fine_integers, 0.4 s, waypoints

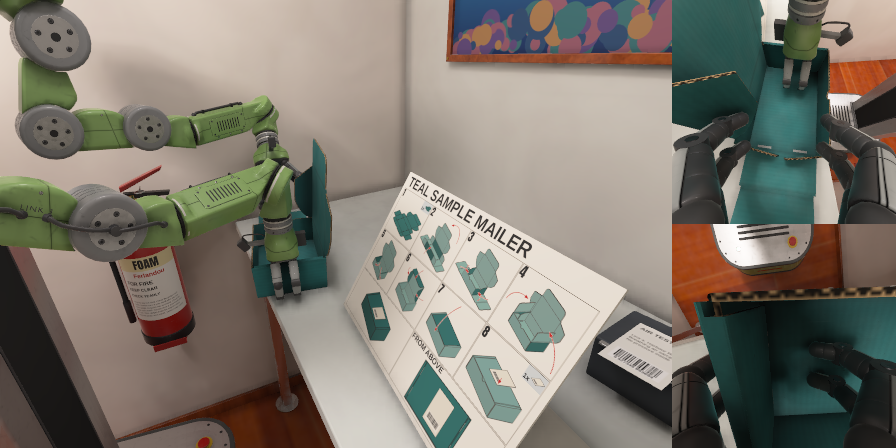R 436 35 1, 1 3 -100, 9 100 3, 49, tips 18 -32 132, 18 32 131, -18 32 132, -18 -33 132. L 462 230 140, 1 -63 -77, -100 -2 0, 79, tips 19 48 146, 18 -47 146, -18 -48 147, -18 48 147. Base. Camera 375 -710 490, 22 88 -42, 96 -27 -7
43607,3521,85,1472,31247,482,4883,1841,-3248,13194,1842,3234,13123,-1842,3214,13155,-1842,-3267,13192,46182,23002,14045,18435,-18112,6611,7891,1862,4763,14640,1842,-4728,14619,-1842,-4784,14684,-1842,4770,14670,0,0,0

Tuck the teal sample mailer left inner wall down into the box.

43449,3358,-847,1529,31288,111,5227,1842,-3158,13150,1842,3701,13519,-1842,3747,13452,-1842,-3139,13142,50410,18425,13934,20533,-16064,7410,7870,1892,4753,14637,1842,-4715,14726,-1842,-4816,14683,-1842,4801,14670,-8,-6,1
